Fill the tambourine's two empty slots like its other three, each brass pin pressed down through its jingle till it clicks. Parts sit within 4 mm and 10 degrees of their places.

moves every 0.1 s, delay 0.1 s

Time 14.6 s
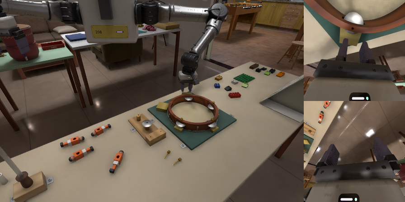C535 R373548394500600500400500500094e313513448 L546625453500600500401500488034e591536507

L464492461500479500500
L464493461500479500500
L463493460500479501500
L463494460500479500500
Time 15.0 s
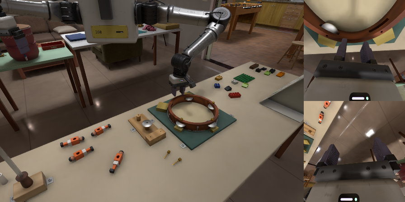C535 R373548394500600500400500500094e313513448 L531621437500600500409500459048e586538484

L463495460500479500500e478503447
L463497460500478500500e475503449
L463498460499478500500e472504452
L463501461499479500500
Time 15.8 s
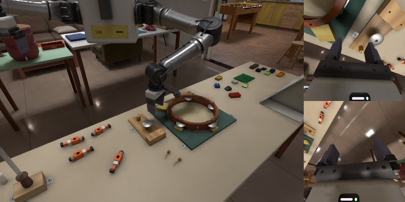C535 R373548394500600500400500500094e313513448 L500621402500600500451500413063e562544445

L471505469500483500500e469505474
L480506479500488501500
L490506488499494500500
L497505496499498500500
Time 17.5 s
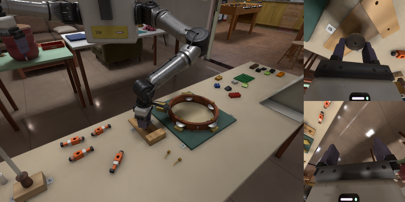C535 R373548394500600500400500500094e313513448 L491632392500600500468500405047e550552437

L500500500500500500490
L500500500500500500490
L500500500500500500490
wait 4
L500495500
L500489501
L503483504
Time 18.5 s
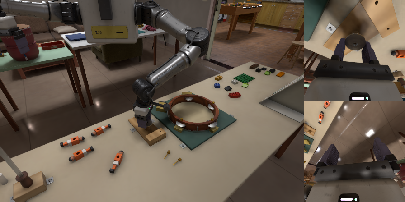C535 R373548394500600500400500500094e313513448 L491630392500600500468500405047e551551437

L506482511e512487506
L513487523e520488513
L519494534e527491520
L523501542
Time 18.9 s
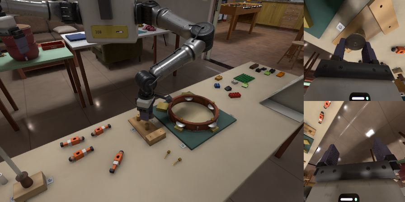C535 R373548394500600500400500500094e313513448 L496625401500600499468499405047e558546442

L524503544
L524506544
L524508543
L522510541
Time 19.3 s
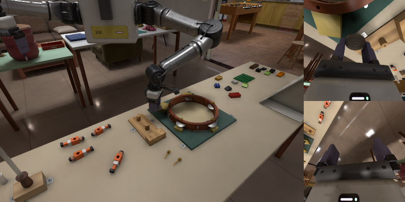C535 R373548394500600500400500500094e313513448 L505627420500600500468500405047e571546455

L519512535e517500524
L512511523
L506509512
L502505504
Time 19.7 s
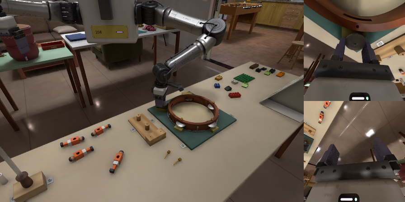C535 R373548394500600500400500500094e313513448 L511631430500600500468500405047e575546462

L501502501
hold
hold
L503502499
L506504497
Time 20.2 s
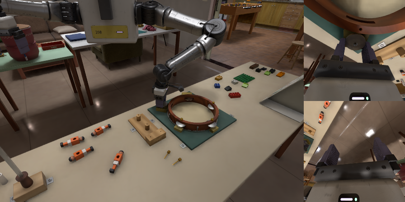C535 R373548394500600500400500500094e313513448 L511632431500600500468500405047e576547463

L510504496
L512503496
L511501496
L508501497500500500510
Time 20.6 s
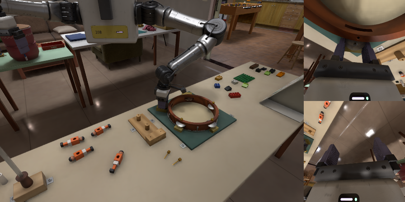C535 R373548394500600500400500500094e313513448 L515633429500600500468500405047e577547465

L505500498500500500506
hold
hold
hold
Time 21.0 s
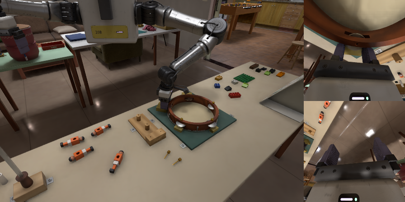C535 R373548394500600500400500500094e313513448 L518634429500600500468500405050e578547466

hold
hold
L494500502
L488500504
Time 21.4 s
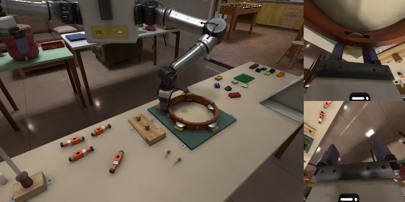C535 R373548394500600500400500500094e313513448 L517634429500600500468500405053e577547466

L485500505
L486500505500500500481
L491500503
hold
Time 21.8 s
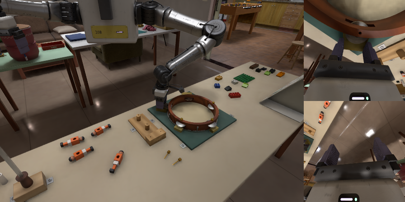C535 R373548394500600500400500500094e313513448 L511634431500600500468500405053e575548463

L501500499
L505500499
L507500498
L509500497
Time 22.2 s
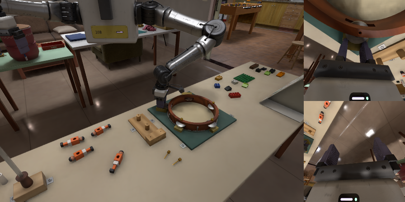C535 R373548394500600500400500500094e313513448 L513634430500600500468500405034e576548464

L508500497
L506500497
L503500498
hold
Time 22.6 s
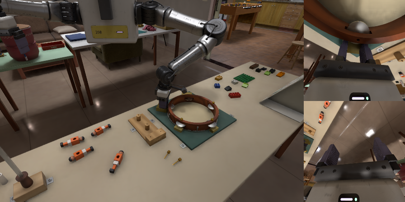C535 R373548394500600500400500500094e313513448 L515634429500600500468500405034e577547465

hold
L500499501
L498495502
L495490502e499494497
L492484500500502500500
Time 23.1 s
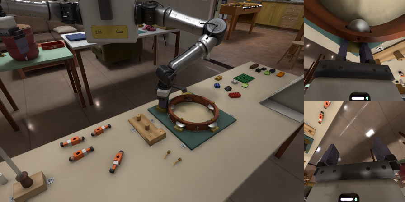C535 R373548394500600500400500500094e313513448 L515632430500600500468500405034e577546465

L491480496500506500490
L496483484500515500500
L502489470500525500500
L508494457500533500500
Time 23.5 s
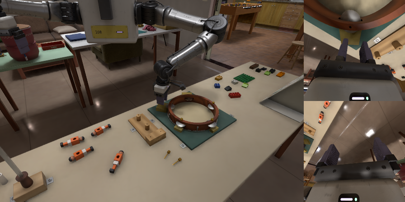C535 R373548394500600500400500500094e313513448 L513625423500600500449500414030e576543462

L511496450500538500500
L512497448500540500500e485492478
L512498448500541500500
L513499448500541500500
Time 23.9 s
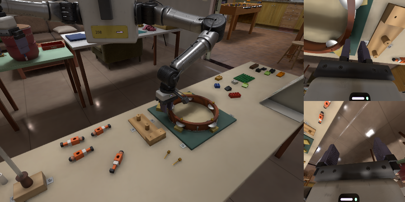C535 R373548394500600500400500500094e313513448 L517624405500600500414500448024e572541456

L513500449500541500500
L512502449499541500500
L512505449499540500500e475506477
L512506449499540500500e470507474
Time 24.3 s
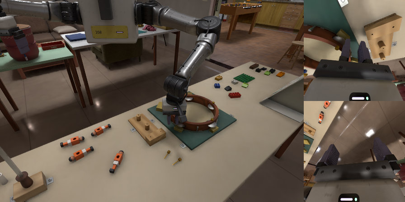C535 R373548394500600500400500500094e313513448 L524624380499600500401499512024e561542444

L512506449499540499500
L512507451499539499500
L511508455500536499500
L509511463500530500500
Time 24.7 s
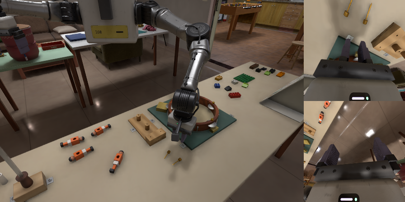C535 R373548394500600500400500500094e313513448 L529627359500600500422500563024e545549433

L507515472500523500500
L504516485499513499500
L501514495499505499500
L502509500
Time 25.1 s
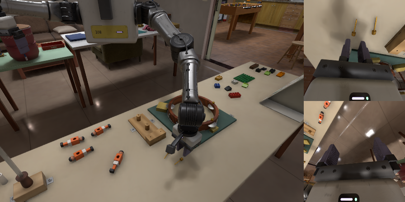C535 R373548394500600500400500500094e313513448 L531632352500600500438500578024e531556428

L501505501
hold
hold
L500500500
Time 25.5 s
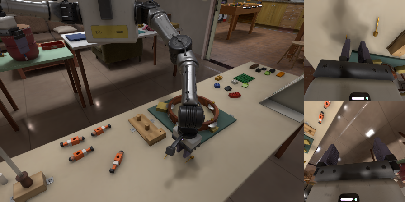C535 R373548394500600500400500500094e313513448 L531634352500600500438500578024e531557428

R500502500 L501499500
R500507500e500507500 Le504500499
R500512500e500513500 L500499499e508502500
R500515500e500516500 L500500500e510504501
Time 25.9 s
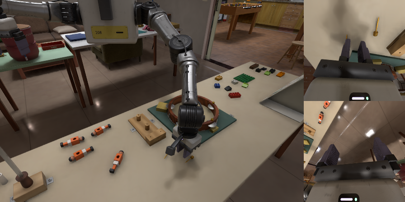C535 R373550394500600500400500500094e313514448 L531633352500600500438500578024e531557428

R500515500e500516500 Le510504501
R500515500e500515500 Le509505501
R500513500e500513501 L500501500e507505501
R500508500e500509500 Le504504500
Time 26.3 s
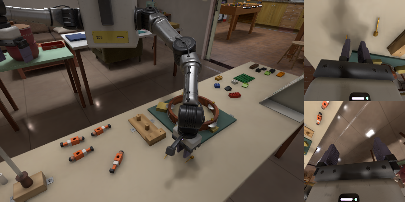C535 R373557394500600500400500500094e313522448 L531633352500600500438500578024e536559429

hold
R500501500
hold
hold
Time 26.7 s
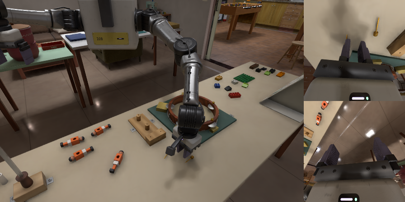C535 R373558394500600500400500500094e313523448 L531633352500600500438500578024e536560429

hold
L508498502500501500493
L517496503
L527496505
L529499506
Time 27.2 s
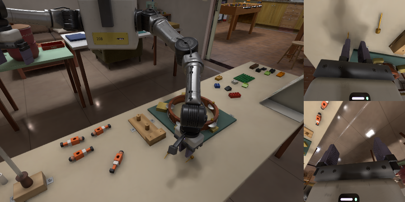C535 R373558394500600500400500500094e313523448 L535632353500600500438500579022e540559430

L522503505501500500500
L511505502
L504504500
L501501500
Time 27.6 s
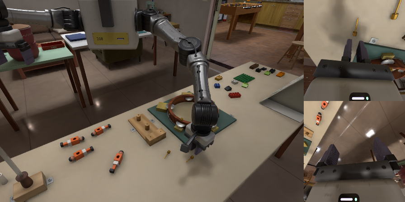C535 R373558394500600500400500500094e313523448 L543634354500600501438499579017e541561431

hold
hold
L500505499
L500511499
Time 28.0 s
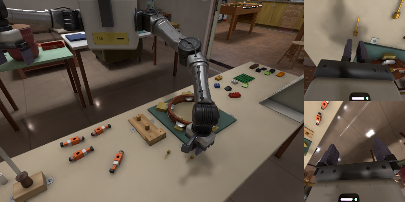C535 R373558394500600500400500500094e313523448 L544634354500600501438500579017e541561431

L499517500499500500500
L500518501
L501514501
L500509500500500500483
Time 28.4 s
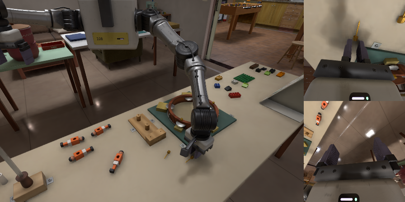C535 R373558394500600500400500500094e313523448 L544640355500600500438500579017e538565431

L499505499
hold
L501501500
hold
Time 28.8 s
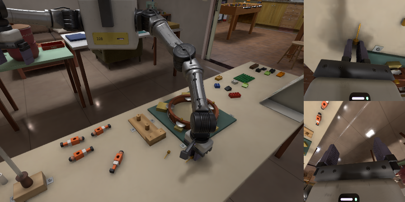C535 R373558394500600500400500500094e313523448 L543642354500600500438500579011e536567430

hold
hold
hold
L500495500
L500488500
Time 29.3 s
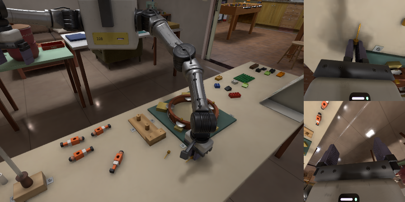C535 R373558394500600500400500500094e313523448 L543642354500600500438500579011e537566431

L500479500
L500474500500501500500e517479502
L499472503499504499500
L498474508497508498500
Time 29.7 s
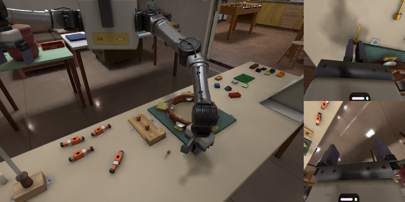C535 R373558394500600500400500500094e313523448 L543632355501600499440501580011e544558432

L497480516493516496500
L495486523490524494500
L493489530488530491500
L490489535487535487500
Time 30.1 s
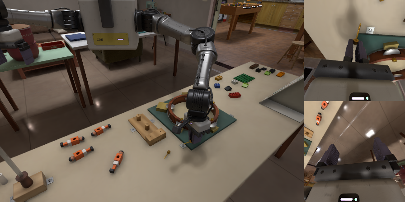C535 R373558394500600500400500500094e313523448 L542625363508598484469518593011e561549443

L489489538488538484500e534482534
L488488538488538482500e527486530
L489488538489536479500e522489527
L489488538489534476500
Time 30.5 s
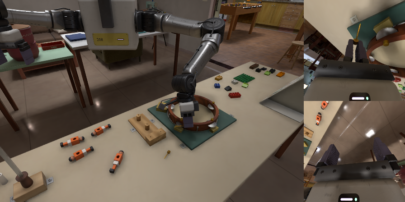C535 R373557394500600500400500500094e313523448 L537619379518590460528534590011e573543457

L489490540487531473500
L489490543483526471500
L488490545479520470500
L487489546475516469500
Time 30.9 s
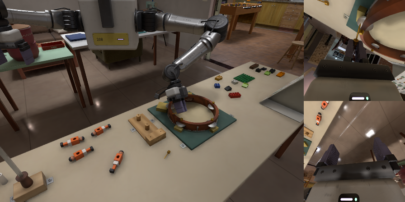C535 R373558394500600500400500500094e313523448 L532615398531566432572530562011e579545466

L486488548472513468500e501535509
L486488549472509467500e499548510
L488492547475505470500e495551510
L489496540478503474500e493546509
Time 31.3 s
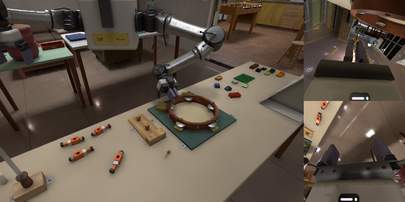C535 R373558394500600500400500500094e313523448 L526610418540519410590511542011e579561470

L493501528484501481500e493536508
L497507515492500489500e495522505
L499507505497500495500e497512503
hold
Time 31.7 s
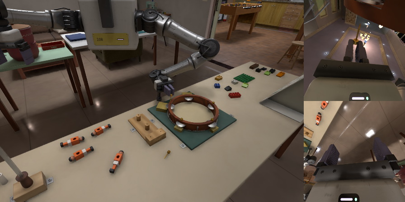C535 R373558394500600500400500500094e313523448 L524611426540498408592500540011e577572473

hold
hold
L499502500
L499504500500499500500e498506502
L499505500e498508504
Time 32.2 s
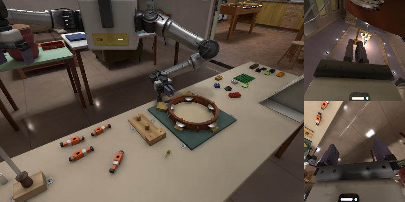C535 R373558394500600500400500500094e313523448 L524612426540498408592500540011e576573473

L500506500e499507505
L500506500e500506505
L500505500e500505504
Le500503503
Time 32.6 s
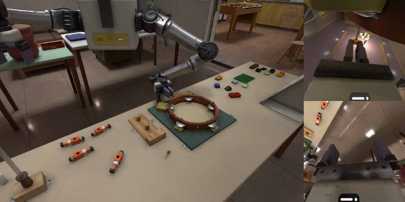C535 R373558394500600500400500500094e313523448 L524614426541498409591500541011e576576475

L500501500
hold
hold
L500505500
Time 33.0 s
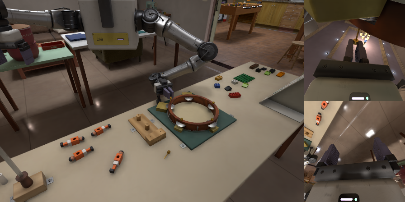C535 R373558394500600500400500500094e313523448 L524615426541498409591500541011e576576476

L500509501e499507503
L500512501e498509505
L500513501e498509505
L500513501e498509505
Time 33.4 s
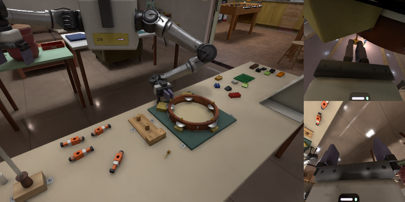C535 R373558394500600500400500500094e313523448 L524619426541498409591500541011e575579477

L500513502e498509505
L500513502e498508505
L500513502e498508505
L500512503e499508506
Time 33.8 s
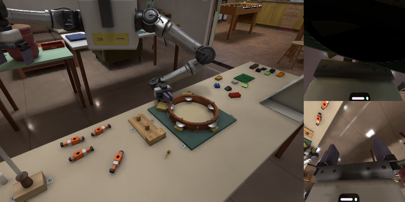C535 R373558394500600500400500500094e313523448 L524623426541497409591500541011e575582478

L500512504e499507506
L500513504e499506504
hold
hold
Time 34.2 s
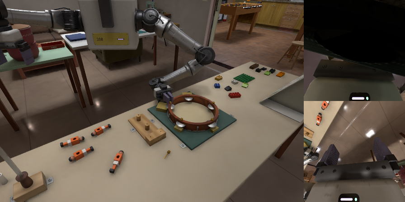C535 R373558394500600500400500500094e313523448 L524623426541497409591499541011e575584480

hold
L500507502e501503505
L500501500e502502508
L500499500e502501507
L500497499
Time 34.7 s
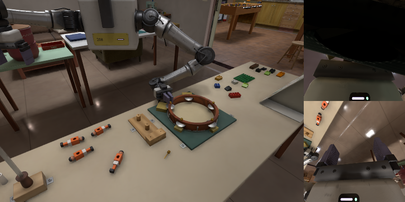C535 R373558394500600500400500500094e313523448 L524623426541498409591499541011e575584483

hold
hold
hold
L500501500500500500516
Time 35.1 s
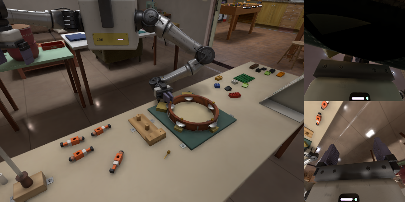C535 R373558394500600500400500500094e313523448 L524622426541498409591500541011e575584483

L500502500
L500502500
hold
hold
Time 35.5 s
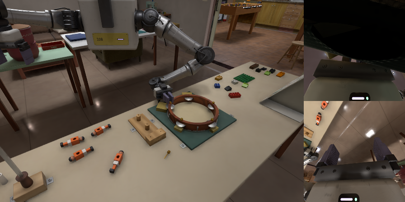C535 R373558394500600500400500500094e313523448 L524622426541498409591500541024e575584483

hold
hold
hold
L500495500
L500489499500500501500
